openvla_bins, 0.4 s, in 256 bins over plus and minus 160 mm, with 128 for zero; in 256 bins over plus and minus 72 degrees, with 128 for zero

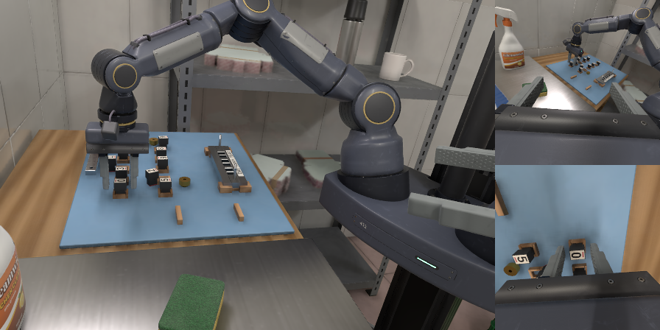R -258 34 739, -12 90 42, -96 1 -28, 42. L 202 14 391, -81 -17 57, 58 -42 70, 110. Base. Camera 416, 12 -90 -42

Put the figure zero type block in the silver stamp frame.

128 128 128 128 128 128 45 128 128 128 128 128 128 255 128 128 128
